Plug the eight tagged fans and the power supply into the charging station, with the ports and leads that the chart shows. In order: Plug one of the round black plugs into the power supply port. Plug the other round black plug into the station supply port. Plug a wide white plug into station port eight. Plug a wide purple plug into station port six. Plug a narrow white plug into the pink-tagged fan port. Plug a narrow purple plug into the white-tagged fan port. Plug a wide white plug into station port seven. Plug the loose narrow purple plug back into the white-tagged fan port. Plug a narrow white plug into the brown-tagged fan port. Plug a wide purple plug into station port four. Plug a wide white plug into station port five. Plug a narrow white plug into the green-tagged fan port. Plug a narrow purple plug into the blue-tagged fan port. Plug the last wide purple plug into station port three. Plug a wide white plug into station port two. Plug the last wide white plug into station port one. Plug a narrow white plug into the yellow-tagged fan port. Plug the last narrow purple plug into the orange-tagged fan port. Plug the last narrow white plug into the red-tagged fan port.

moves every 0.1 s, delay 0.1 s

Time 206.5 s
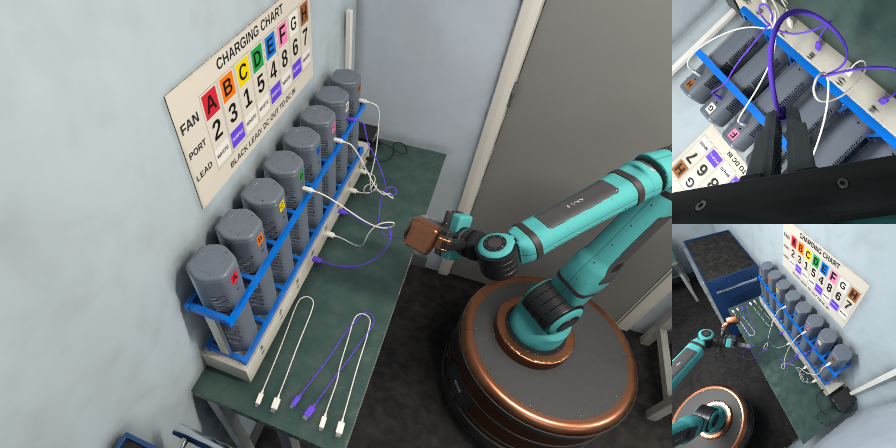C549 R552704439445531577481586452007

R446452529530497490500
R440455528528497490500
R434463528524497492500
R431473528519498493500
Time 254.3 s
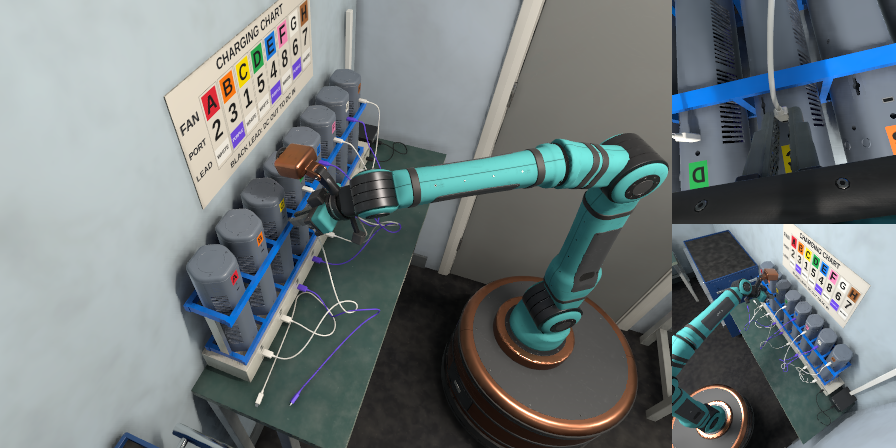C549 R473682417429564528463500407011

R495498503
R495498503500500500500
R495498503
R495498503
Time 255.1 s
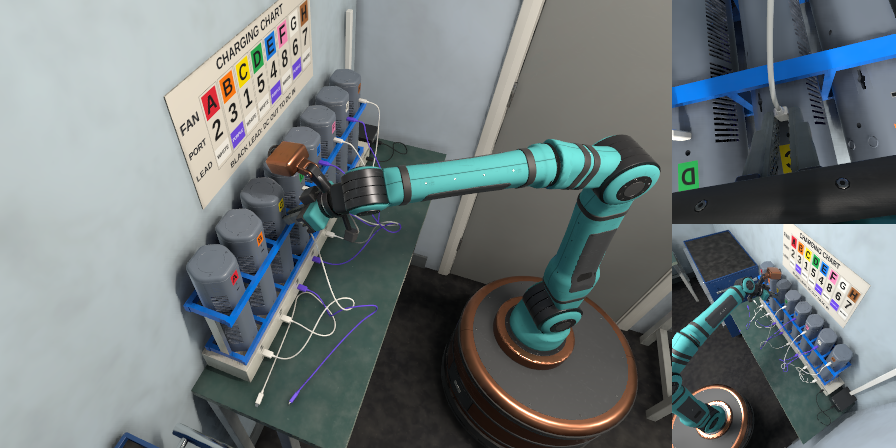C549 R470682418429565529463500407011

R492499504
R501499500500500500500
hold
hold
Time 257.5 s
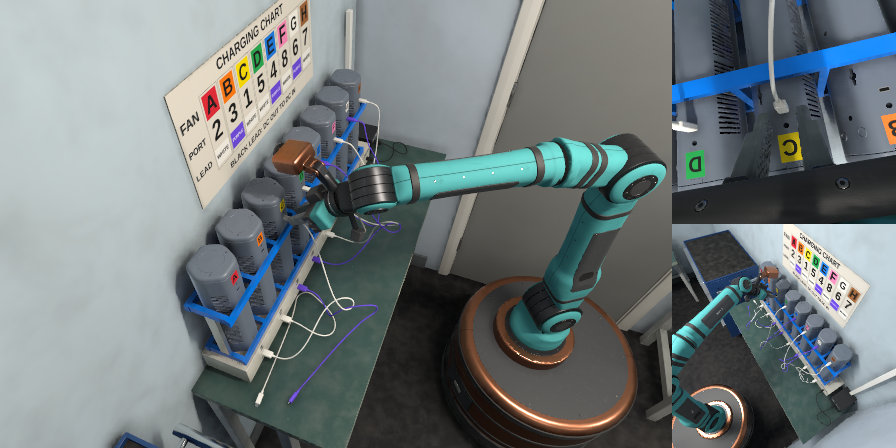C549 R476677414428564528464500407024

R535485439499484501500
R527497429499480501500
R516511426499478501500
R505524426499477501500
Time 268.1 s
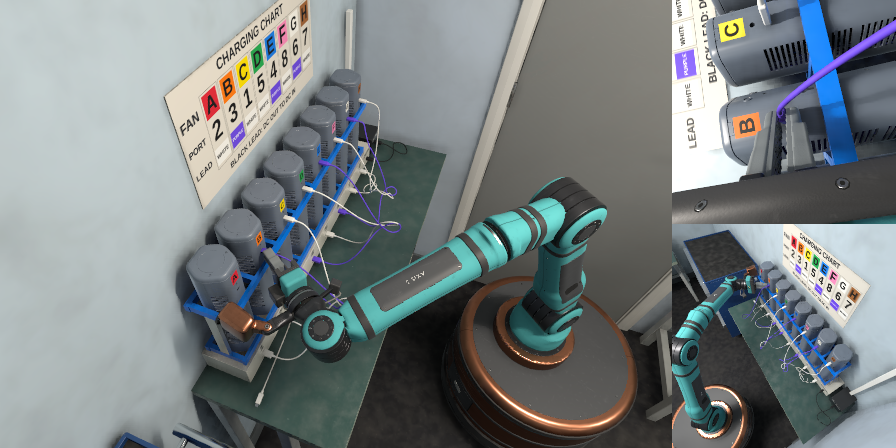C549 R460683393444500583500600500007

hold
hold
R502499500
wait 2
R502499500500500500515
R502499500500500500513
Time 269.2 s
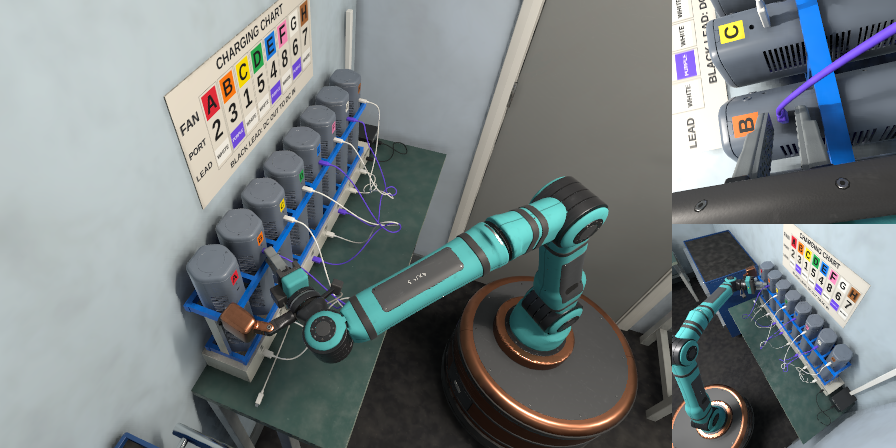C549 R461683393444500583500600500022

R520497479499499500500
R531496469497499501500
R543496461492498503500
R552498455486497504500
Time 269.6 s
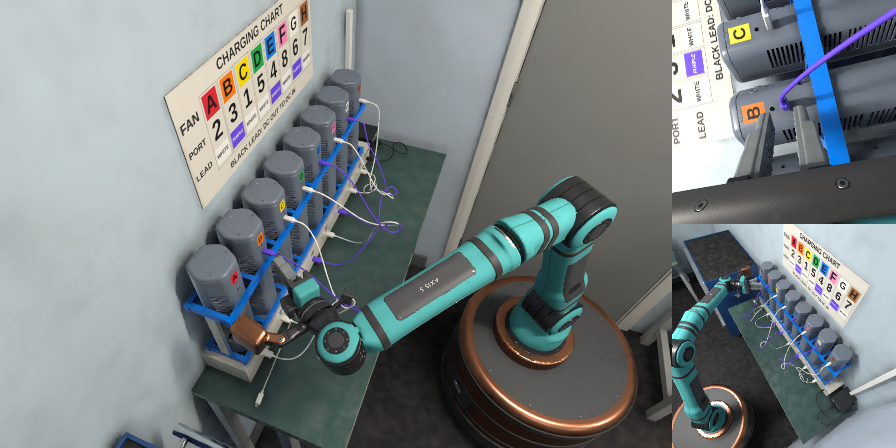C549 R468683385443501582499600498020

R551501454480495505500
R543505457474494505500
R530511460470493504511
R520515463468493502500
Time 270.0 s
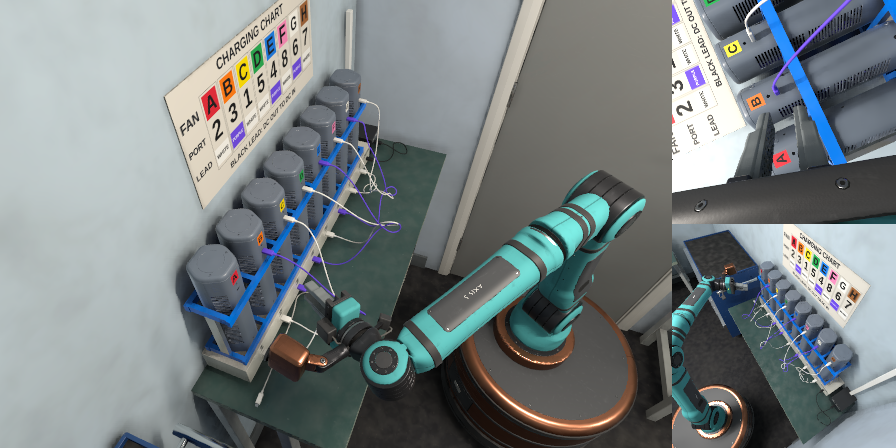C549 R486685367436520574494595469024

R514518466468492499500
R509521468468490497500
R503525470469488494500
R498528471471486492500
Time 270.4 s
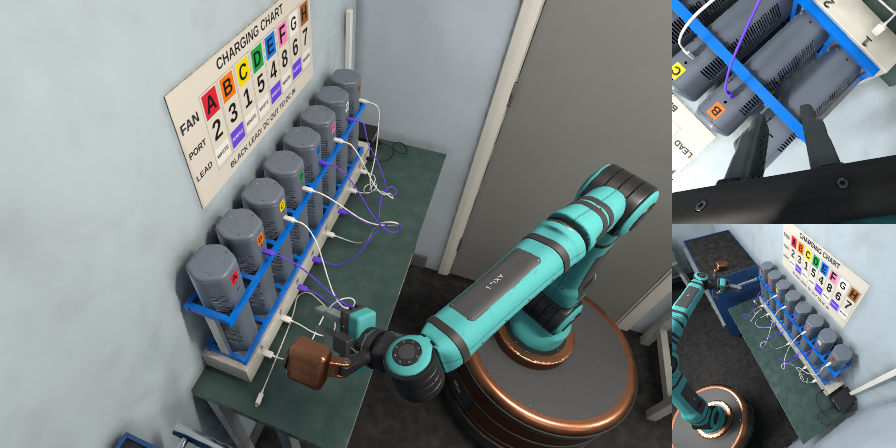C549 R489692355430547554501576435031

R492533473473485489500
R488536474474483487500
R484538476476481485500
R480540478478479484500
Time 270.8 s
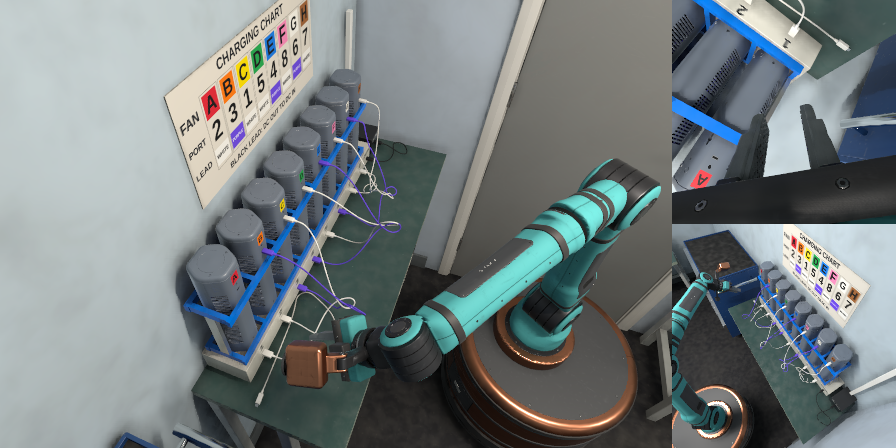C549 R485705345431569522525551418031

R476542480481478483500
R472545482483478482500
R467549485486477481500
R462552490488477481500
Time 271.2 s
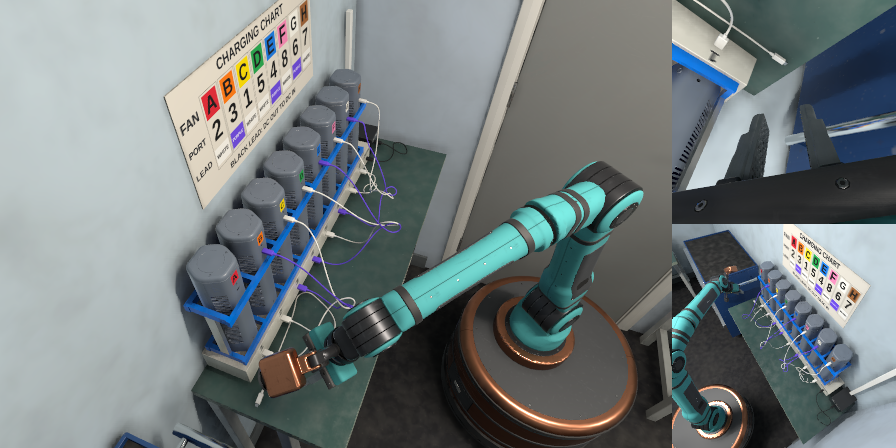C549 R478719339444583493552528419031

R457555497491478483500
R454555505494481487500
R457551511497484491500
R464544513499488495500
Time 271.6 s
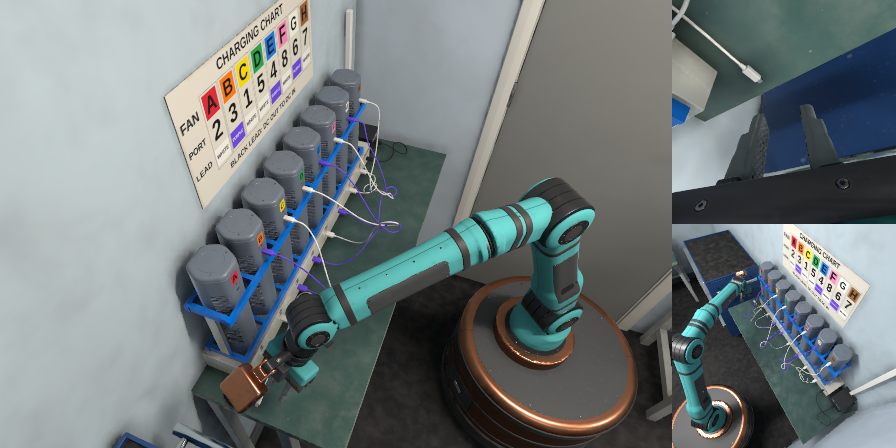C549 R460741338467590472576507435031

R474534512500491498500
R483525508501495500500
R490515506
R496507503500499501500
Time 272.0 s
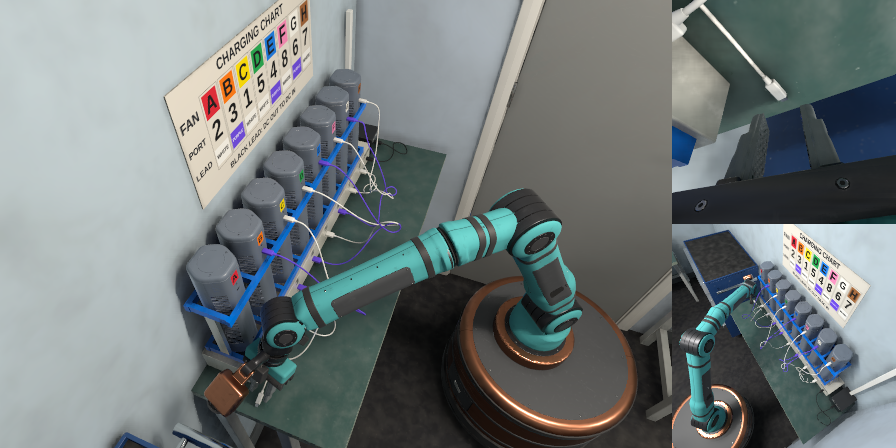C549 R453751342472591470581506442031

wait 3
R501498500
hold
R500502500
R500508500501500500500
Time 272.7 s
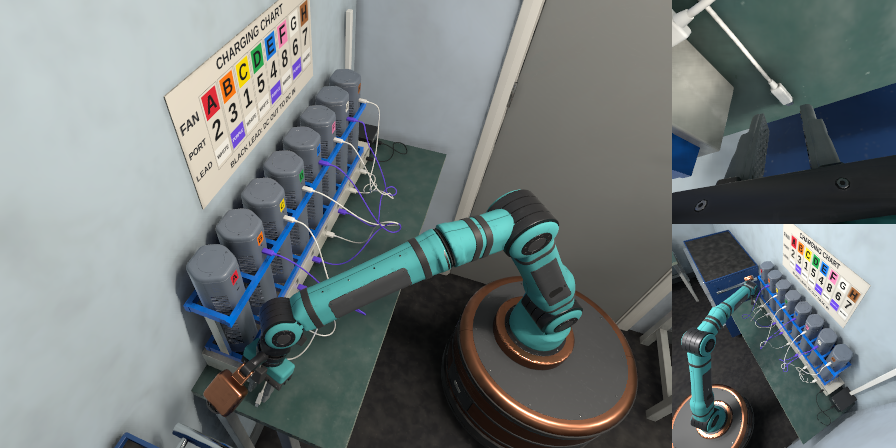C549 R452753342471591470581507442031

R499514500
R499515500
R500513501
R501509501
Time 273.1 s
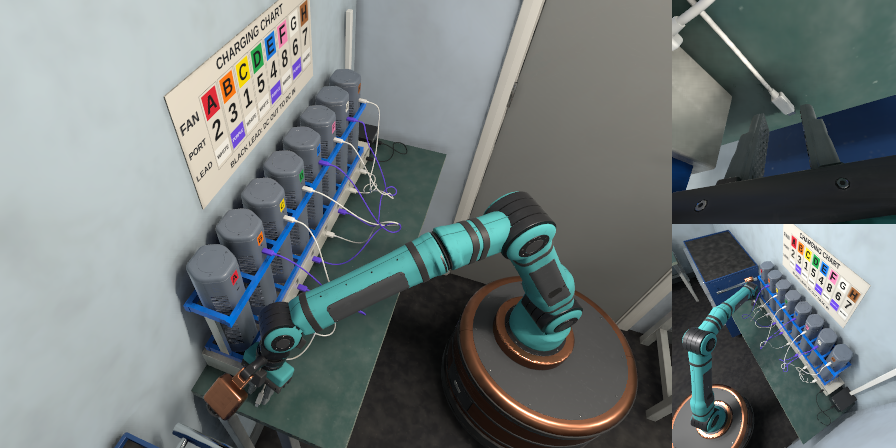C549 R451758342471591471581507442031

R501506501
R501502500
hold
hold
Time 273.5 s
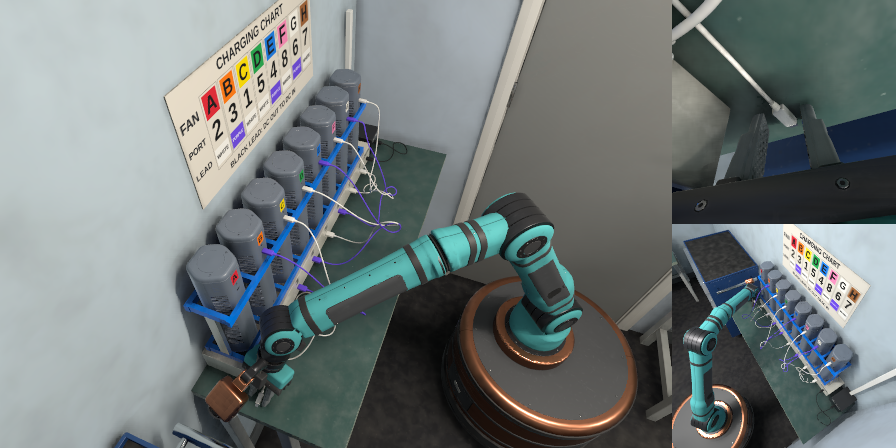C549 R451760342471591471581507442031

R501498500500500500496
hold
hold
hold
R501498500500500500473
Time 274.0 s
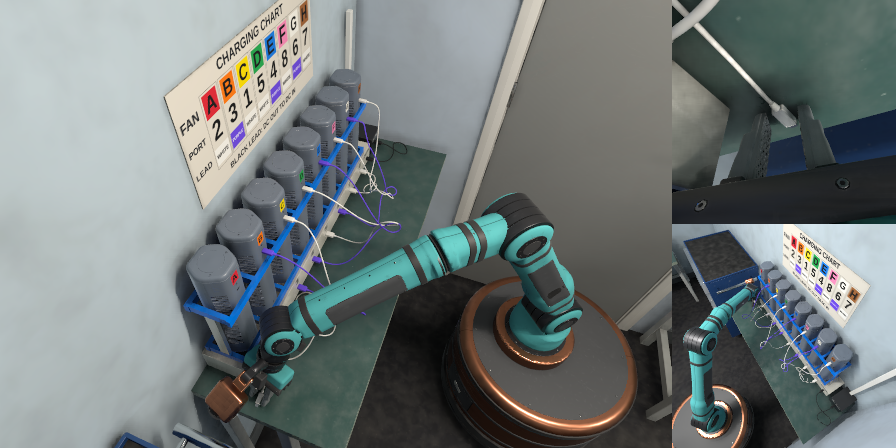C549 R451760342472591471581507442027

hold
hold
hold
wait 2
R501489501
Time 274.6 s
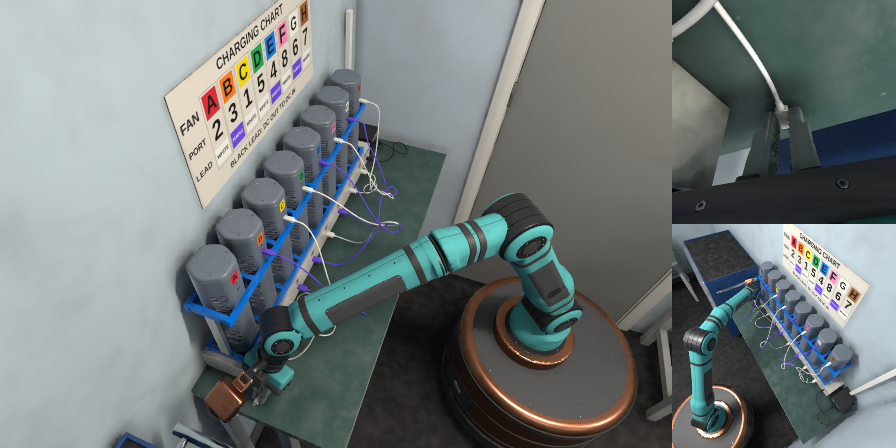C549 R451760342472591471581507442011

R504480500500501500500
R514468496500506500500
R527461492500511500500
R542456489500518500500
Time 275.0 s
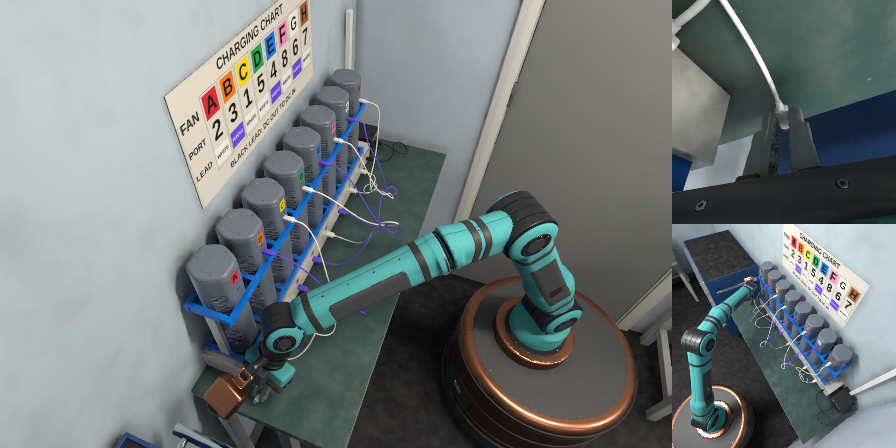C549 R455752341470591473578506437011

R553454490499523500500
R558451493499527499500
R557446500499528499500
R551441507499528499500
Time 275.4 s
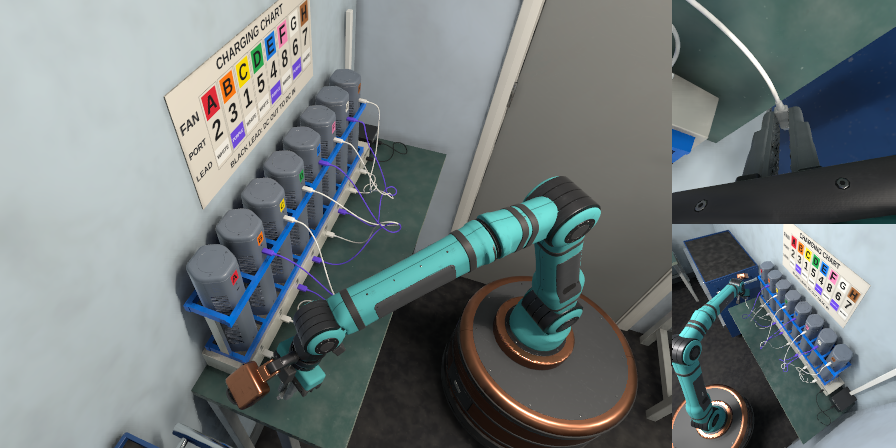C549 R472737338464591480559505419011

R544436512499529499500
R531431518499529499500
R519427522499530499500
R505426526499529499500
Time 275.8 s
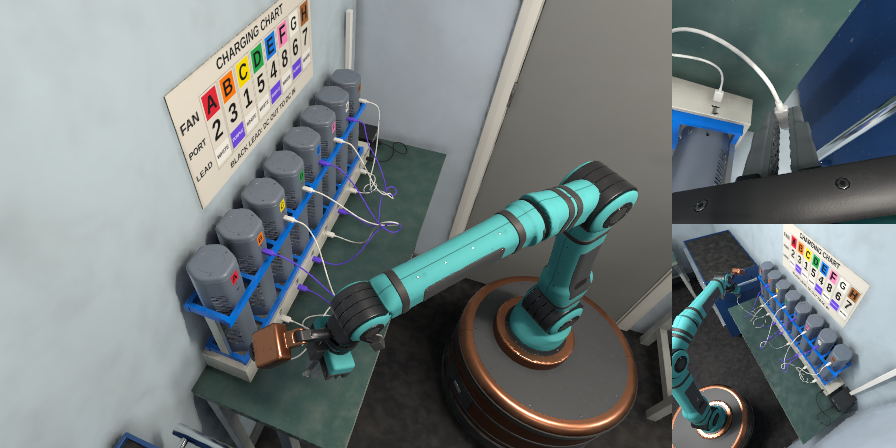C549 R486712343460591493522503403011

R494427529499529499500
R481432532500530499500
R469440534500530499500
R455458533500528500500
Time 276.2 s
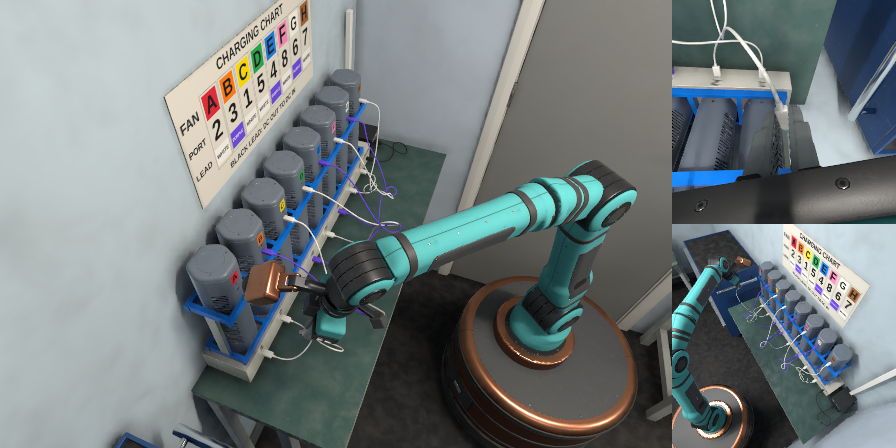C549 R483690353461592505490501400011

R445476532499524500500
R444492527500516500500
R451499522500509500500
R464501516
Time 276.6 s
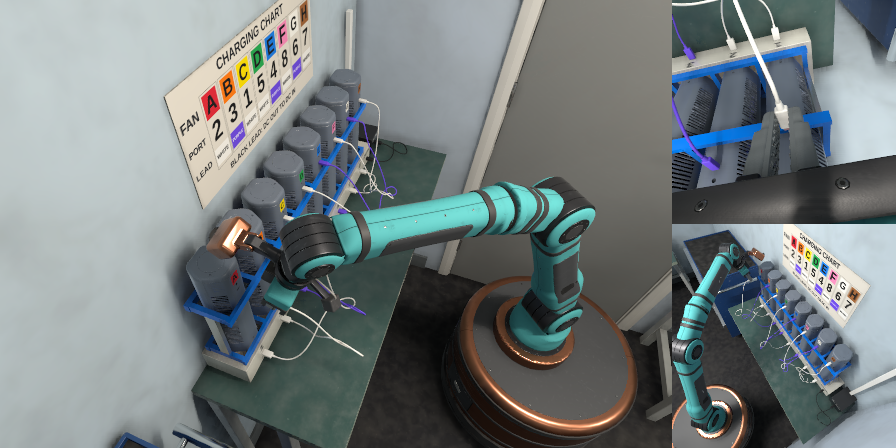C549 R463682364464592514464500407011

R476501511
R487500507
hold
hold
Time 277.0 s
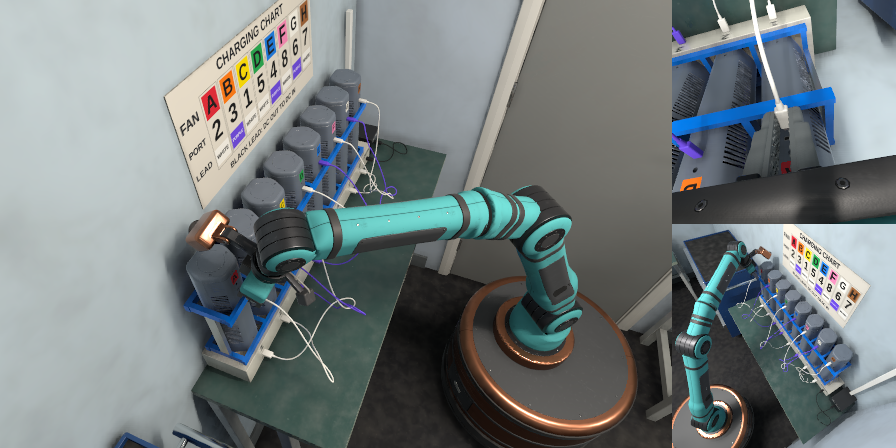C549 R456683366464592515463500407011

R501499500
hold
hold
hold
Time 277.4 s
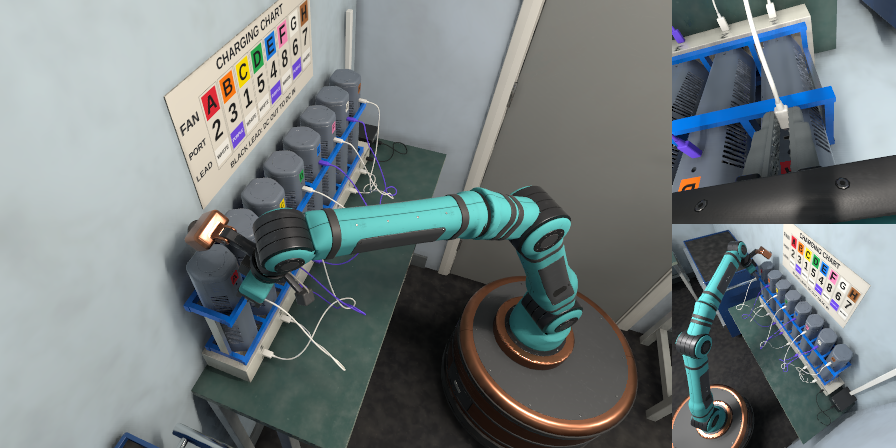C549 R456683366464592515463500407011

R501498501
R499498503
R497499504
R496499505
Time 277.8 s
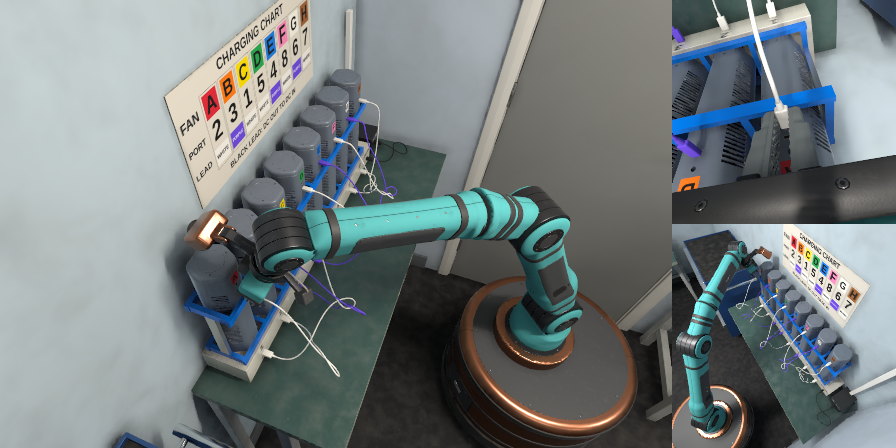C549 R455683367464592515463500407011

R496499504
R496498504
R495498503
R495498503
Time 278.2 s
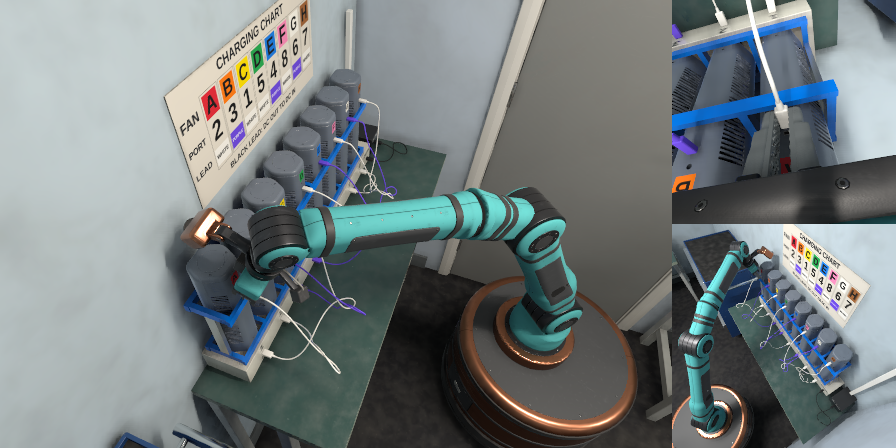C549 R453683368464592515463500407011

R495498503
R494499503
R494499503
R493499503
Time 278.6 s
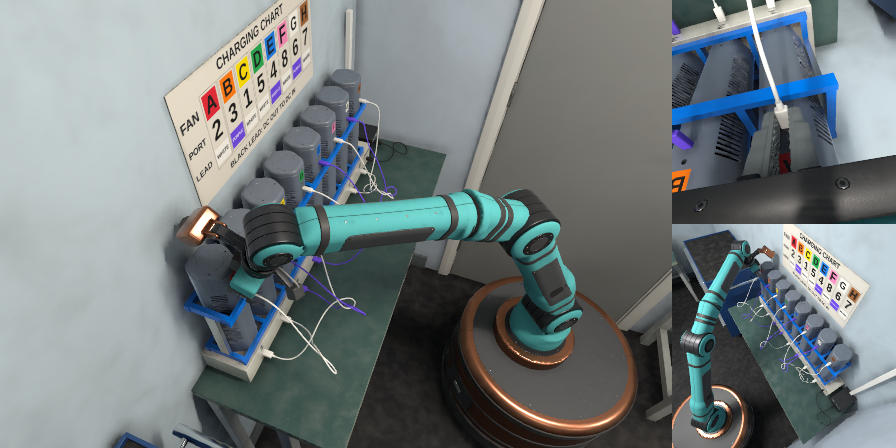C549 R451683369465592515463500407011

R493499504
R493499504
R501499500
hold
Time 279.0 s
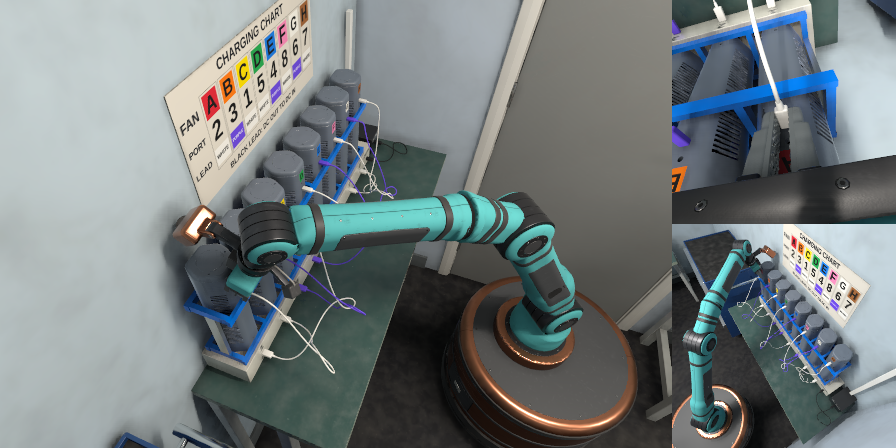C549 R450682369466593514463500407011

hold
hold
R501499501
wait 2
R503500500
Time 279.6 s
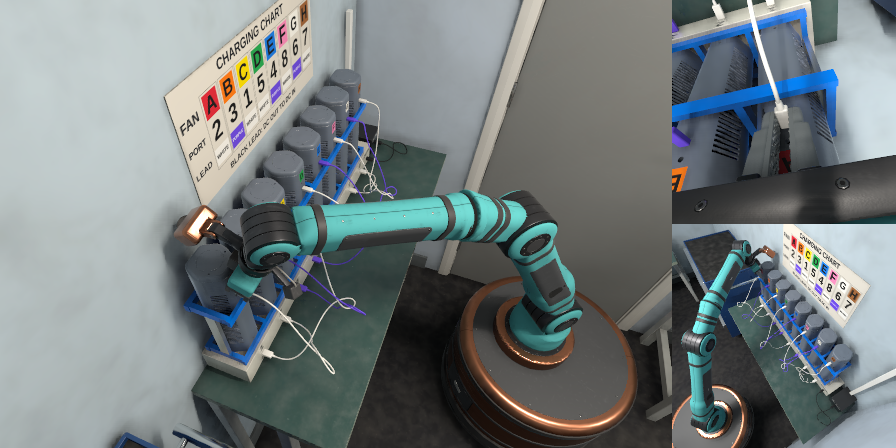C549 R450683369464592515463500407011

R505500500
R505500499
hold
hold
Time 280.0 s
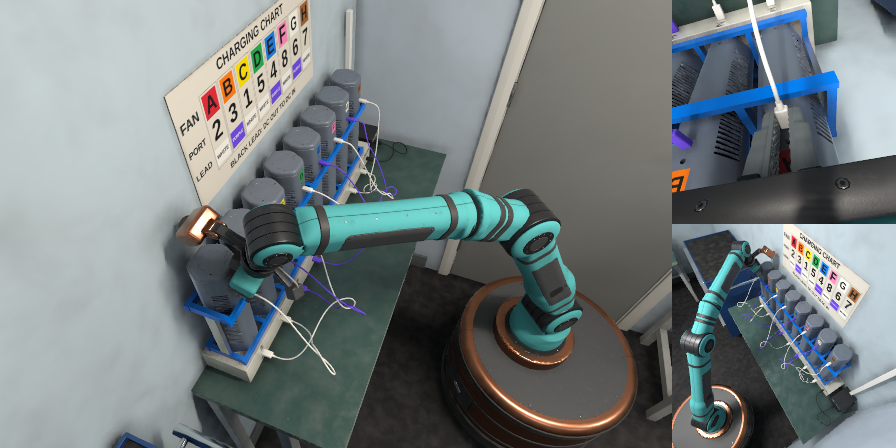C549 R451683369463592515463500407011

R502498500500500500500
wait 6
R502498500
R502498500500500500524
hold
hold
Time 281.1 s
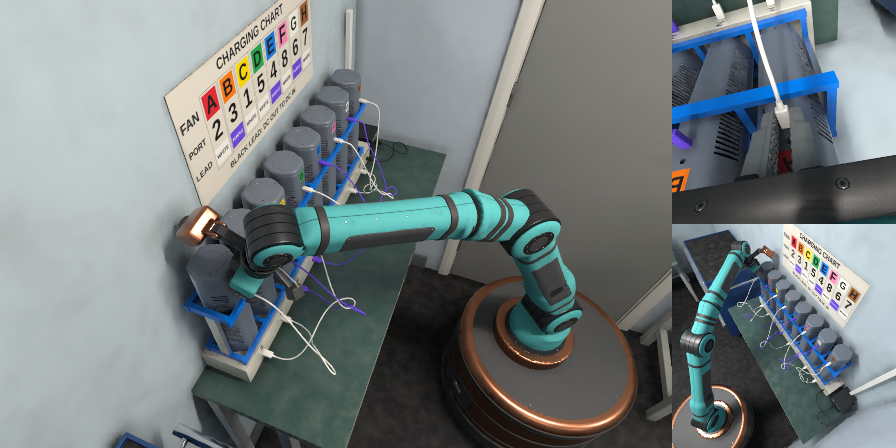C549 R451683369463592515463500407023

hold
hold
R505492499
R509483497
R518470494
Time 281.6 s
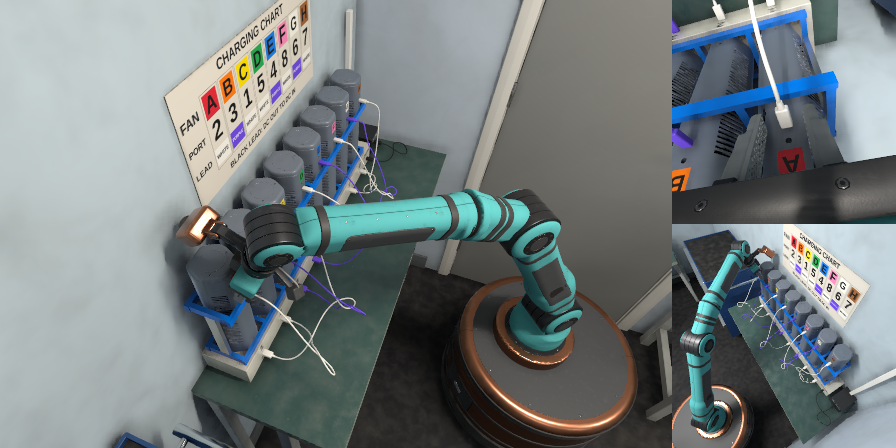C549 R452682369463592515463500407035

R527461493
R542457492501500502500
R555458491501500504500
R567465493502499506500
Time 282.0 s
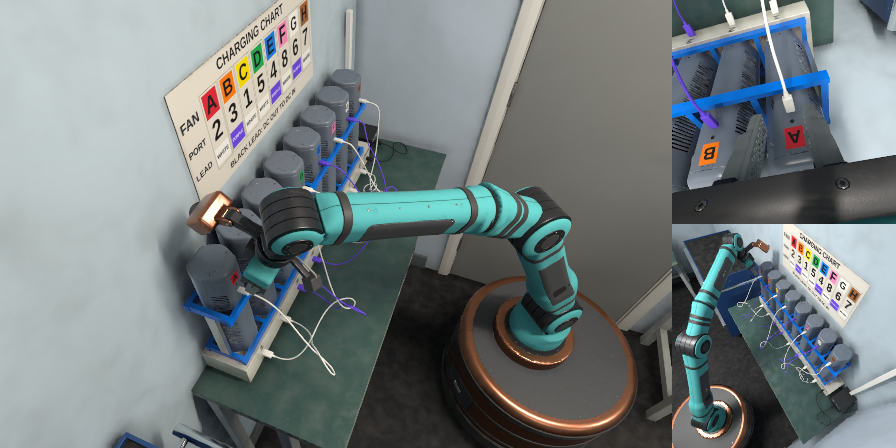C549 R462669366462591516463500407035

R572473497502499506500
R575483504502500506500
R576489508502500505500
R576494512502500505500
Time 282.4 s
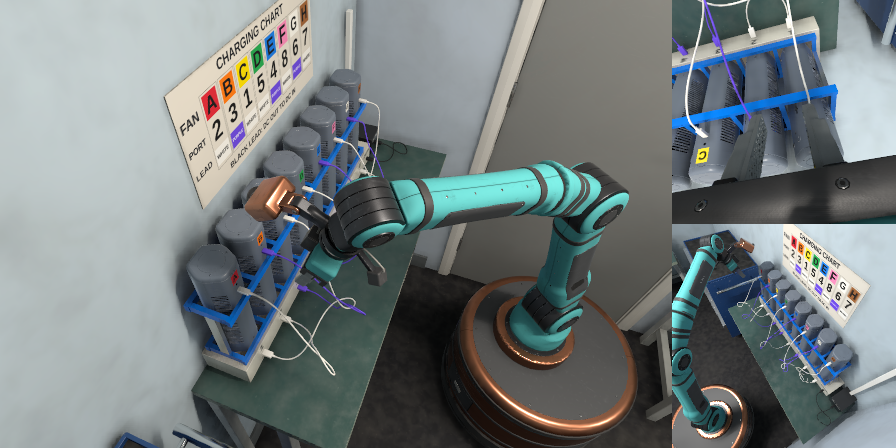C549 R490660366455587518463500407035

R576497514502500505500
R574499513502500505500
R572500511502500505500
R563500506
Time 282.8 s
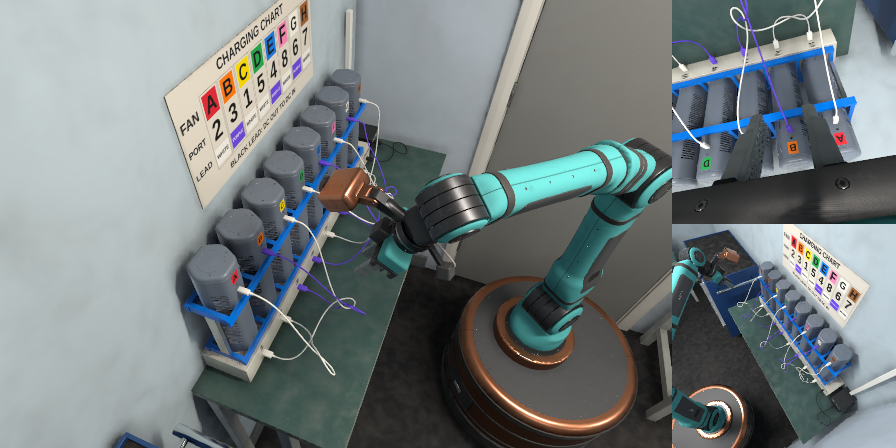C549 R513660370449584520463500407035

R553500500501500502500
R539499496
R527499494
R516499496
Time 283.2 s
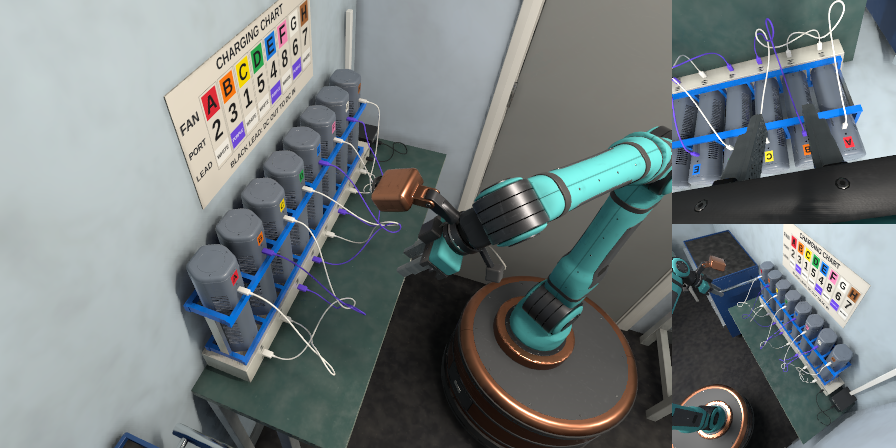C549 R532660369447582521463500407035

hold
hold
hold
hold
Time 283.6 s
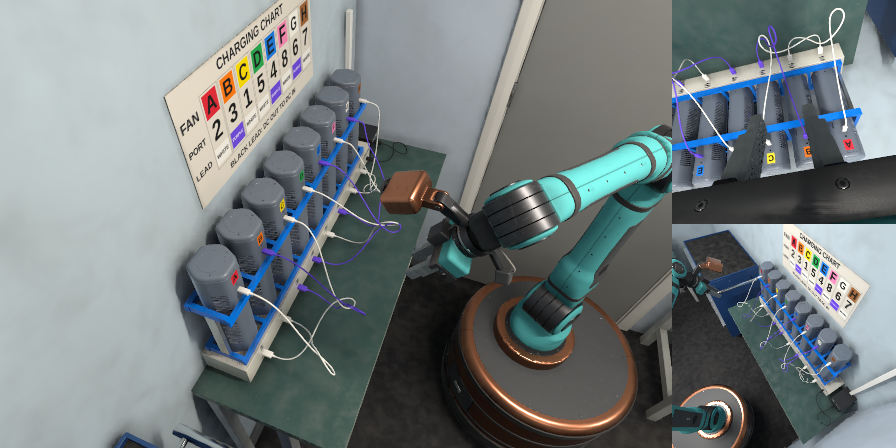C549 R533660369447582521463500407035

hold
hold
hold
hold
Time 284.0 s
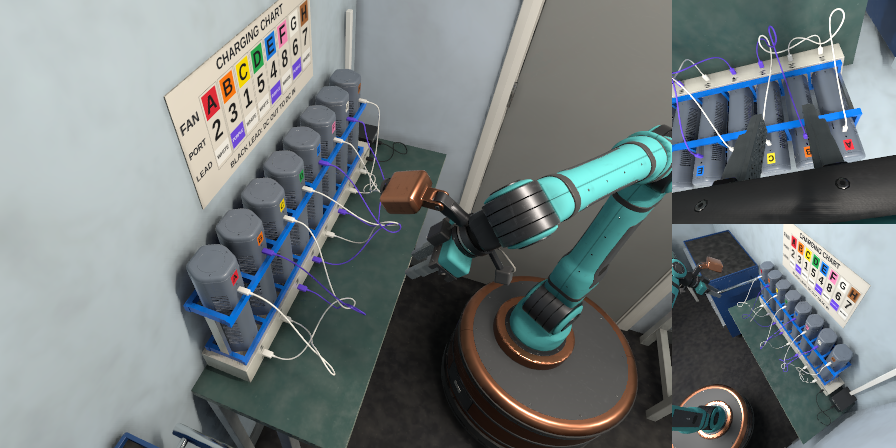C549 R533660369447582521463500407035

hold
hold
hold
hold
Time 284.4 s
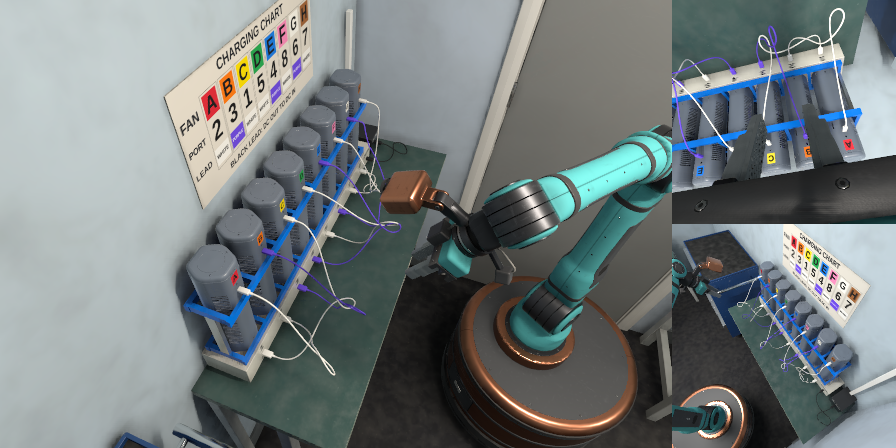C549 R533660369447582521463500407035

done
